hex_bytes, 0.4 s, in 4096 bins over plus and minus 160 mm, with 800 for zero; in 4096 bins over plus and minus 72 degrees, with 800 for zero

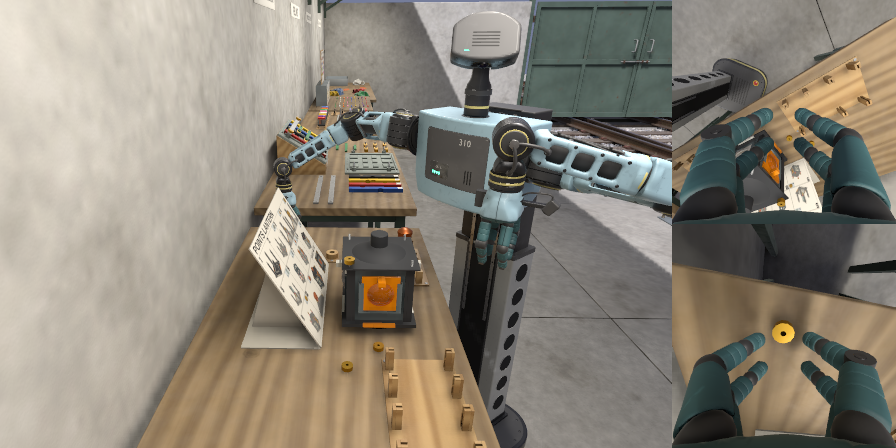R -190 648 1520, 1 100 -8, 99 0 16, 38, tips 18 -27 131, 19 27 131, -19 27 131, -19 -27 131. L 300 379 743, 0 100 0, -54 0 -84, 22, tips 19 19 131, 19 -19 131, -19 -19 131, -19 19 131. Base. Camera 676, 0 39 92, 100 0 0

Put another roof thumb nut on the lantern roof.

80A7EF8B27FE80080ECE98008437F98007A17F280079D7F680085B7F2800800800800800800CD9800800800800800800800800800800800800800800800
